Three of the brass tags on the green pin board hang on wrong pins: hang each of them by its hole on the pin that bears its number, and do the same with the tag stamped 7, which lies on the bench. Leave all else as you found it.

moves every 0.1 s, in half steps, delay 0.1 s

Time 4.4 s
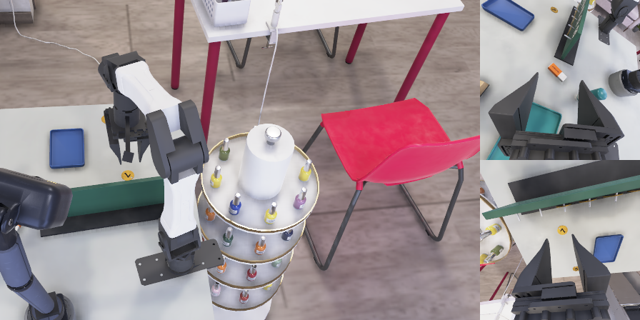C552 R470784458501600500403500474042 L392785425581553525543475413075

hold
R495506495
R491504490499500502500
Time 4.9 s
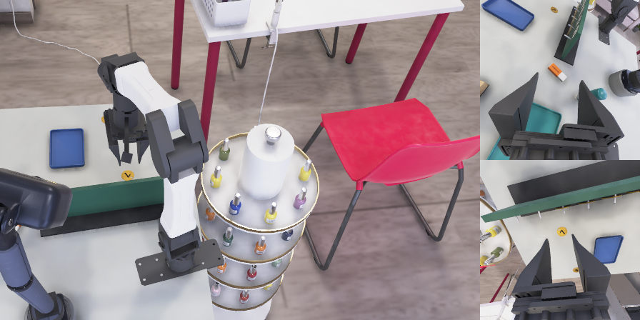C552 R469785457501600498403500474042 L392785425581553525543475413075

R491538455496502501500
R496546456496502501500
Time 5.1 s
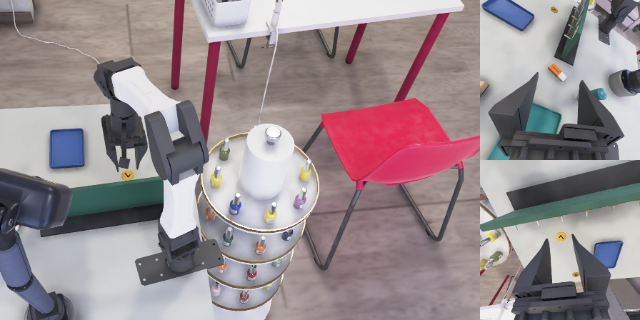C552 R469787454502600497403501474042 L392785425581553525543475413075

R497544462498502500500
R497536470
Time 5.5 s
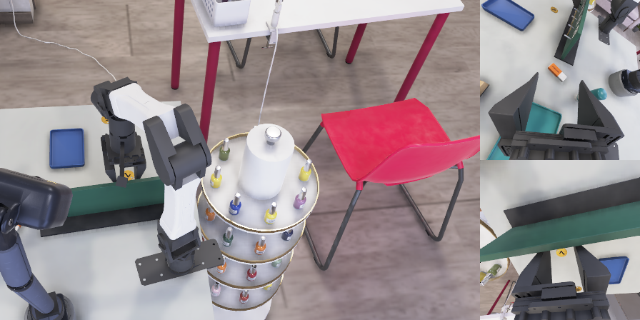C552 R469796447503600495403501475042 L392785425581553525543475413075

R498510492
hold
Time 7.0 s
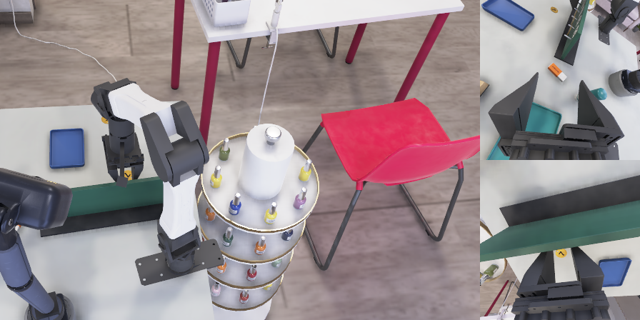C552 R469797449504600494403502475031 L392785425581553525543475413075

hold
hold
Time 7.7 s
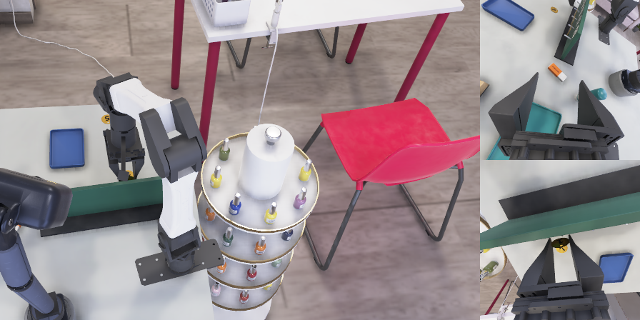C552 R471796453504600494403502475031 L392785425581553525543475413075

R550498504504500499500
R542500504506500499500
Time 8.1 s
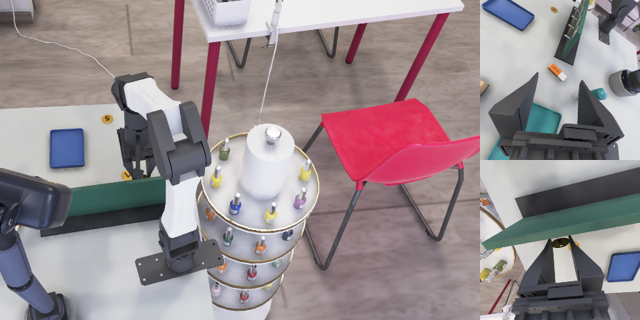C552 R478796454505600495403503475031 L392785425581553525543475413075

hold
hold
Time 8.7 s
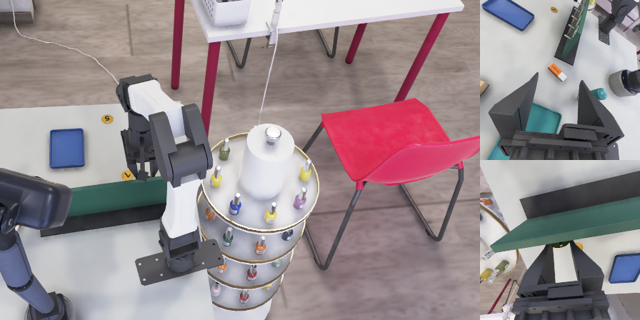C552 R480796453505600495403503474031 L392785425581553525543475413075

R500502492499502506500
R499502488
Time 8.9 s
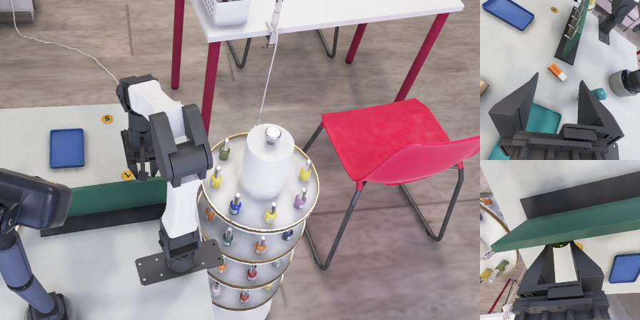C552 R480796453504600494403503474031 L392785425581553525543475413075

R500502490501500504500
R499504494
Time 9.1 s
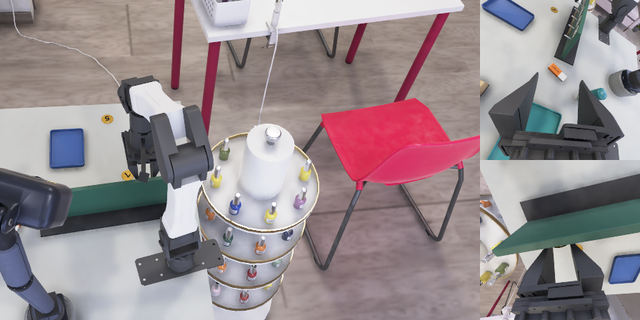C552 R480796451503600493403501475031 L392785425581553525543475413075

R499506494501500504500
R502506489
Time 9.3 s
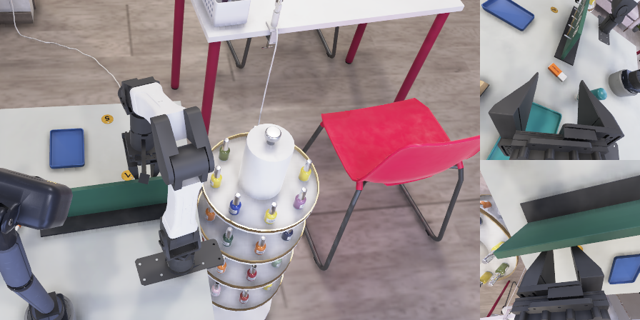C552 R480797451503600494403501474031 L392785425581553525543475413075

R501504487499500504500
R501502487
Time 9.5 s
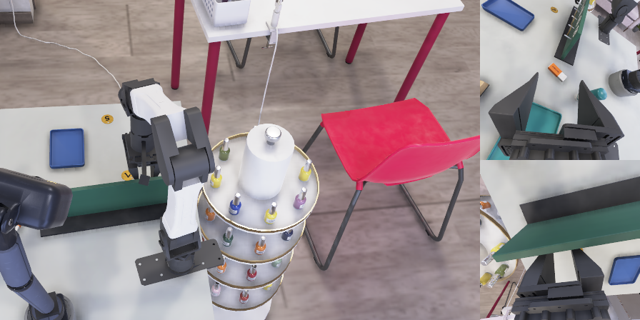C552 R480797451502600494403500475031 L392785425581553525543475413075

R502502489
hold
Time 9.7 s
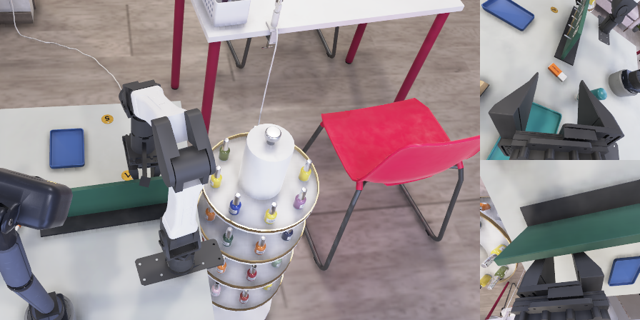C552 R481797449502600493403500475031 L392785425581553525543475413075

hold
R499500496
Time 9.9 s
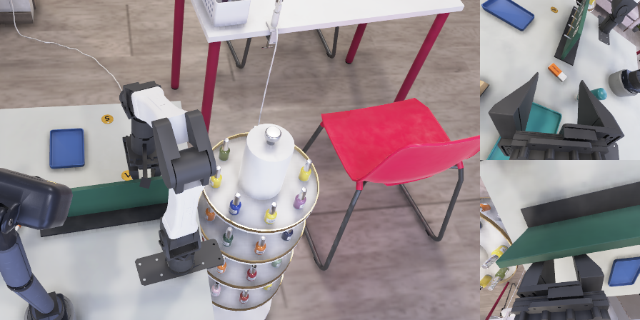C552 R481797449502600493403500475031 L392785425581553525543475413075

hold
R500502498500500502511
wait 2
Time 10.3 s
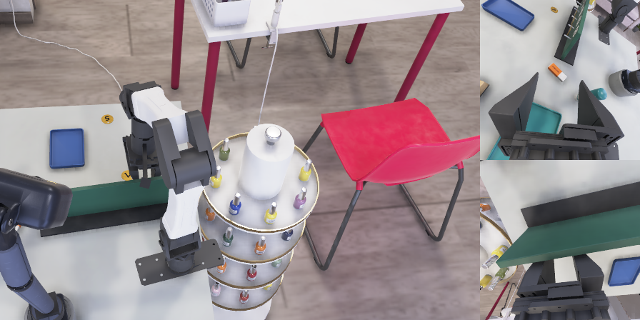C552 R481797449502600493403500474042 L392785425581553525543475413075

hold
R499502496
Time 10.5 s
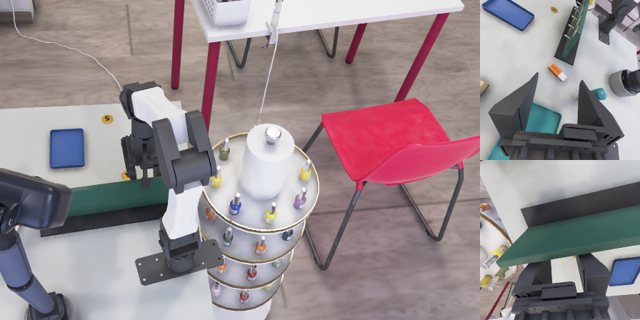C552 R481797449502600493403500475042 L392785425581553525543475413075

hold
hold
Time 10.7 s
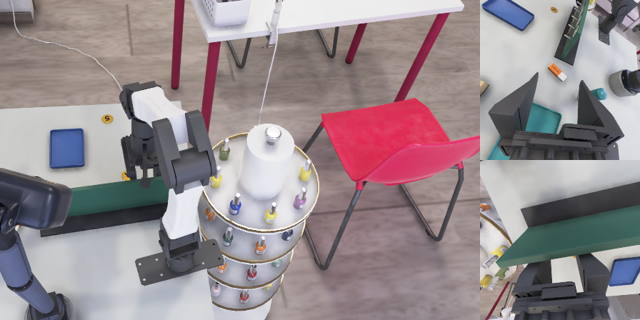C552 R481797449502600493403500474042 L392785425581553525543475413075

hold
R499500506500500500500
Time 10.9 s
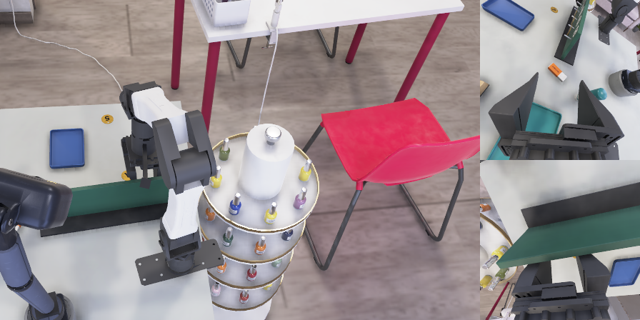C552 R481797449502600493403500475042 L392785425581553525543475413075

R500500516497500497500
R496498528
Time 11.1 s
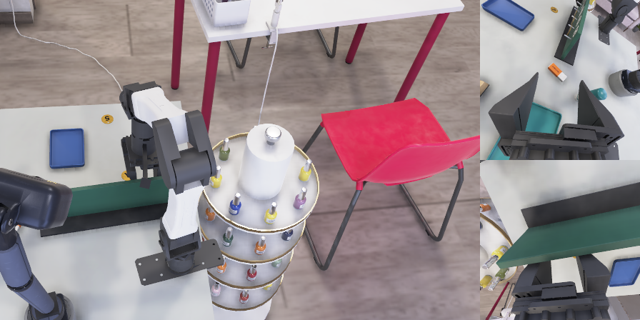C552 R481798449502600493403500475042 L392785425581553525543475413075

R491496533
R479492526
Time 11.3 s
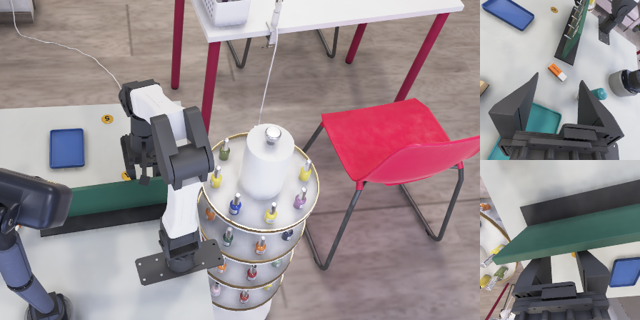C552 R480798452503600492403501475042 L392785425581553525543475413075

R463490517501500498500
R445494503501500496500
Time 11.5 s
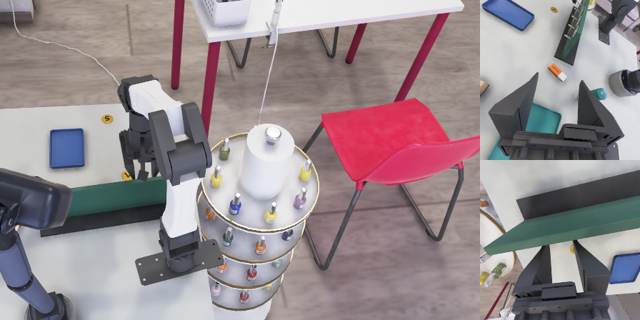C552 R479797454502600492403500474042 L392785425581553525543475413075

R430498490
R426502483501500498500
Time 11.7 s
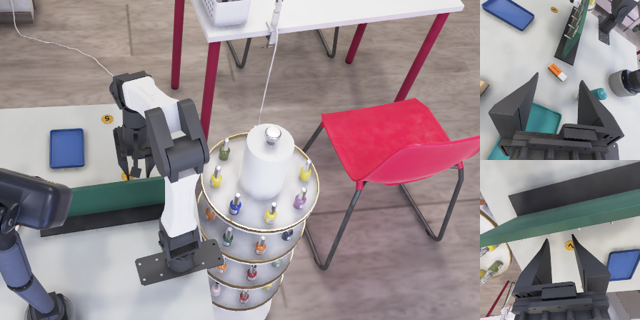C552 R472797454503600493403501475042 L392785425581553525543475413075

R428504482505500497500
R438504482
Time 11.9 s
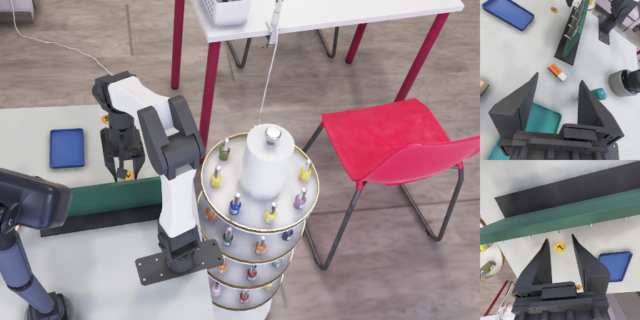C552 R466797453503600493403501475042 L392785425581553525543475413075

R453504483504500499500
R473500484
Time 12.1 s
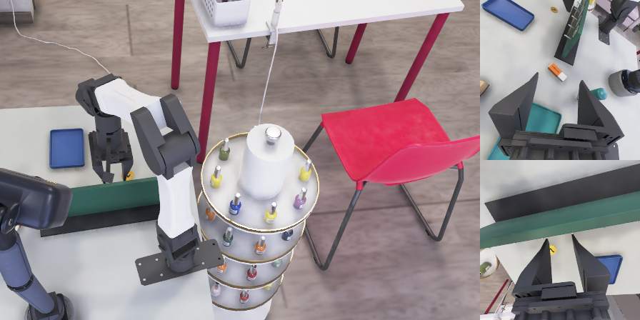C552 R459797449504600495403503475042 L392785425581553525543475413075

R488498486504500501500
R496498491
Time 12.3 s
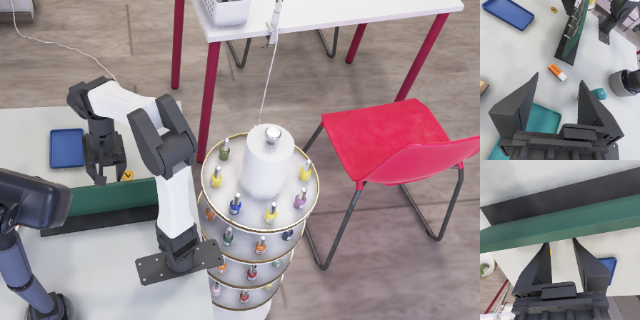C552 R457797448504600495403503475042 L392785425581553525543475413075

hold
hold
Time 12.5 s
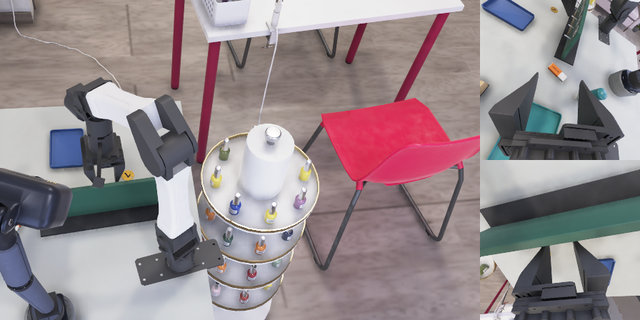C552 R457797447504600495403503475042 L392785425581553525543475413075

hold
R497500488503500503500
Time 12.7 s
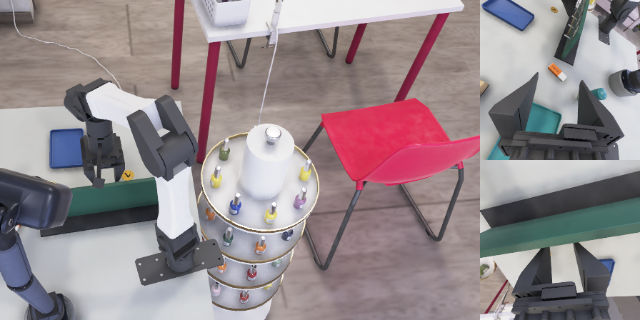C552 R457797447504600495403503475042 L392785425581553525543475413075

R496500476501500506500
R498500474
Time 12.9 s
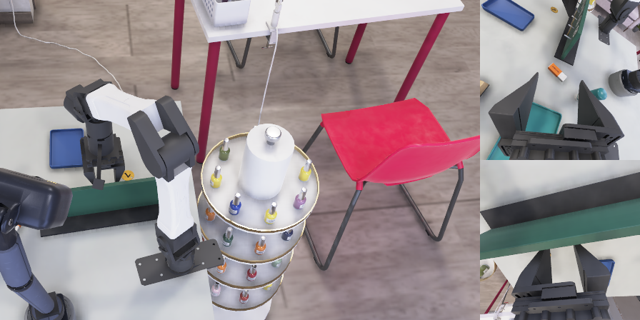C552 R457797445503600495403502475042 L392785425581553525543475413075

R500500482
hold
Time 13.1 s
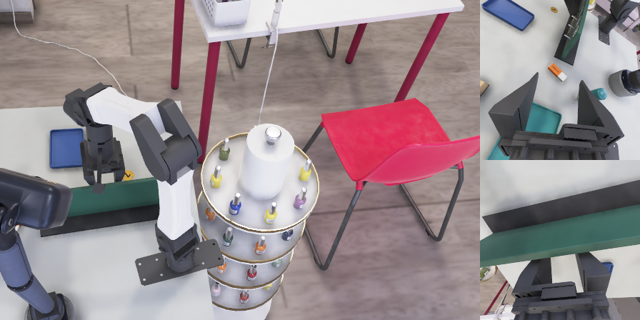C552 R457797443503600495403501475042 L392785425581553525543475413075

R498500492
hold
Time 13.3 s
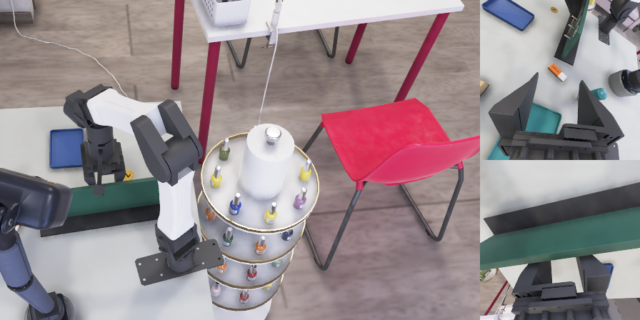C552 R457797443503600495403502475042 L392785425581553525543475413075

R497498497501500504486
hold
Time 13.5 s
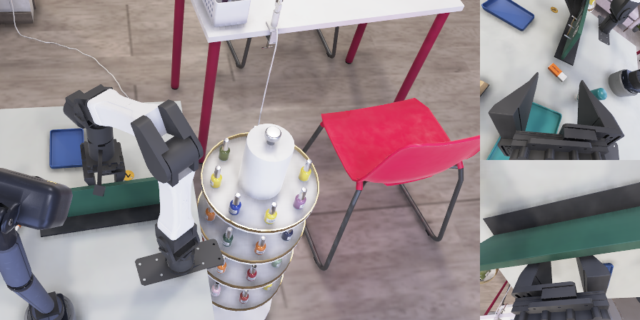C552 R457797442503600495403501475042 L392785425581553525543475413075

hold
hold
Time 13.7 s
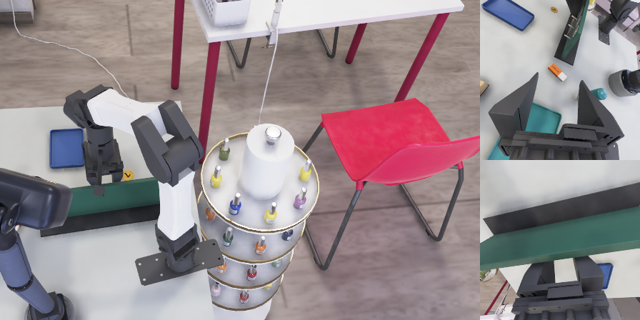C552 R457797442503600495403501475031 L392785425581553525543475413075

R498500500498500500500
R504502507497498497495
R502500516497498495500
R497500523
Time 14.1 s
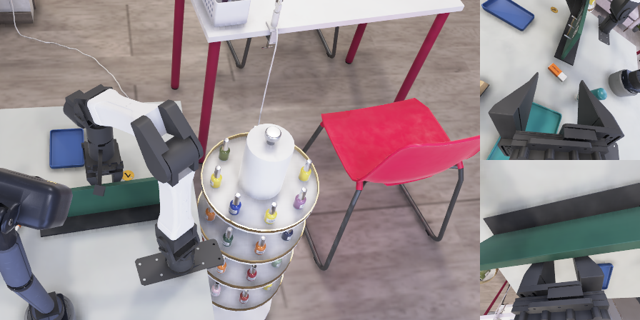C552 R458797443504600495403502474031 L392785425581553525543475413075

R494500528
R495498530
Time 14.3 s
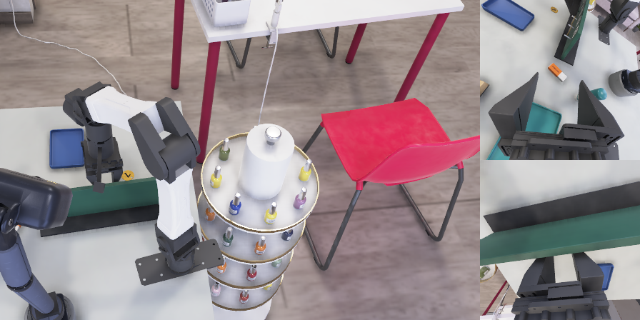C552 R458797445505600493403503474031 L392785425581553525543475413075

R496498526
R498498517
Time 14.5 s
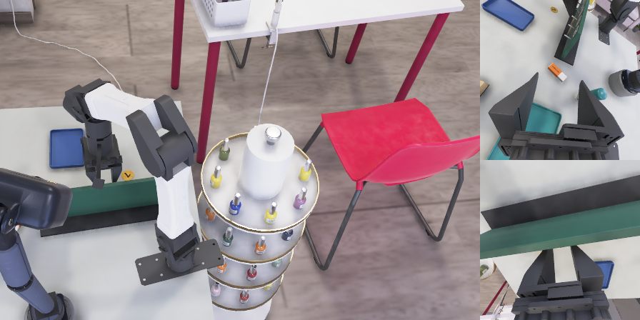C552 R457797447505600493403503474031 L392785425581553525543475413075

hold
hold
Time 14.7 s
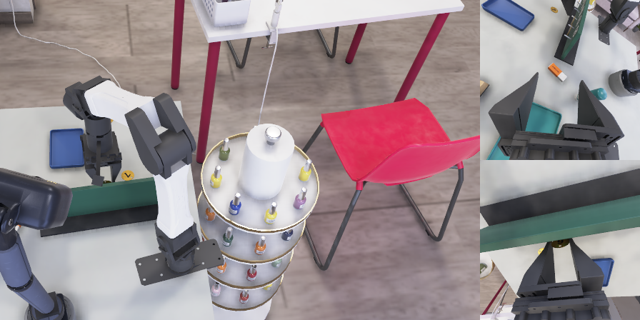C552 R457797448504600494403502474031 L392785425581553525543475413075

hold
R512486514504500499500
R521476520506500501500
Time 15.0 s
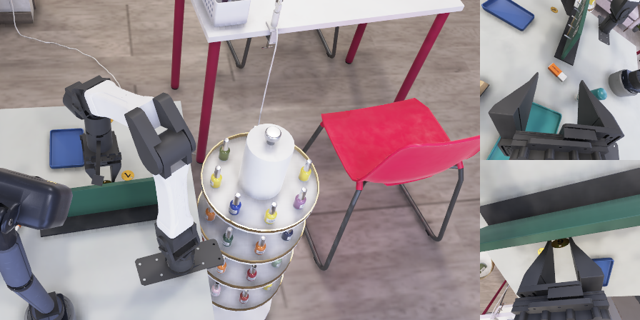C552 R457797448504600494403503474031 L392785425581553525543475413075

R535482518
R546494512
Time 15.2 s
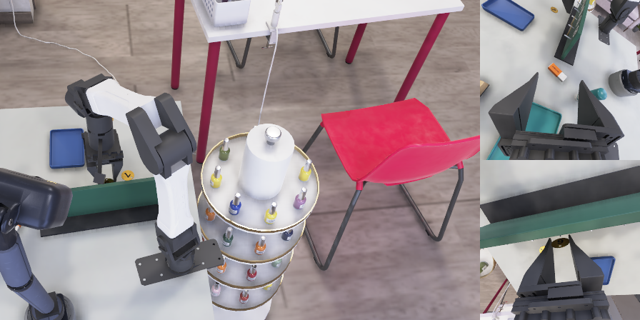C552 R458796450504600495403503475031 L392785425581553525543475413075

R550502504
R543504500
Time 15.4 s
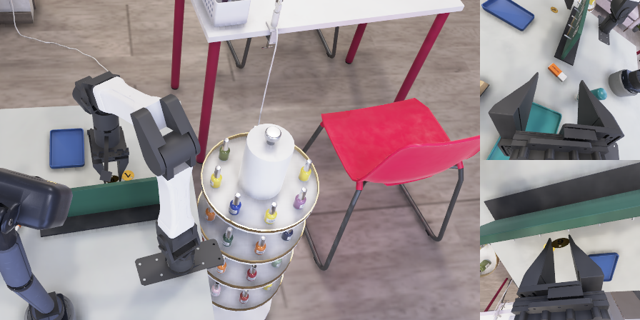C552 R463795451504600496403502475031 L392785425581553525543475413075

R531504499
R520502499
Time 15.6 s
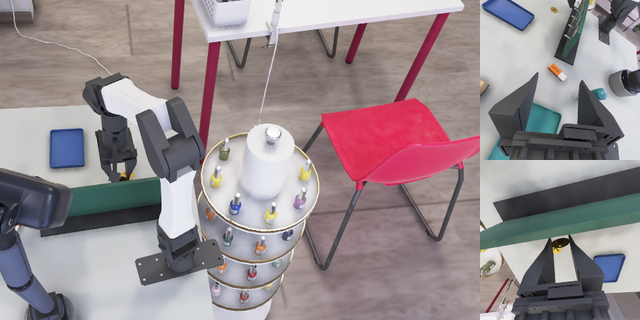C552 R466796451504600495403502475031 L392785425581553525543475413075

hold
hold
